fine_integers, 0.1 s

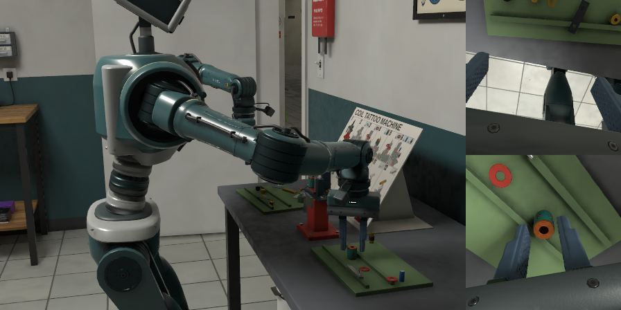R 450 -276 893, 0 0 -100, -89 45 0, 30. L 314 252 990, -1 0 -100, -1 -100 0, 110. Base. Camera -25 -1442 1379, 17 96 -22, 98 -18 -3
45016,-27601,89253,-16446,26766,7,2988,31403,25159,98969,31399,-150,-120,11000,0,0,0

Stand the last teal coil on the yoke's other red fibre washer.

45036,-27557,88568,-16425,26797,21,2988,31401,25148,98983,31397,-147,-119,11000,-2,1,0
